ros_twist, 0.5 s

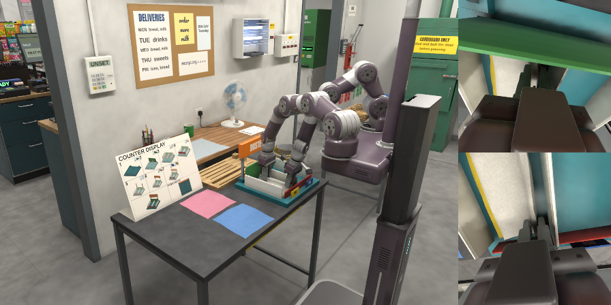R 372 -11 53, 23 -1 -97, -1 -100 0, 16. L 510 -11 49, 1 0 -100, 0 -100 0, 18. Base. Camera -385 1319 832, 61 -70 -37, -76 -65 -1

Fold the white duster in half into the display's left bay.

right_twist: {linear: {x: 0.000, y: -0.001, z: 0.007}, angular: {x: 0.00, y: 0.00, z: 0.00}}
right_gripper: {position: 0.016}
left_twist: {linear: {x: 0.001, y: -0.001, z: 0.009}, angular: {x: 0.00, y: 0.00, z: 0.00}}
left_gripper: {position: 0.016}
cmd_vel: {linear: {x: 0.000, y: 0.000}, angular: {z: 0.000}}
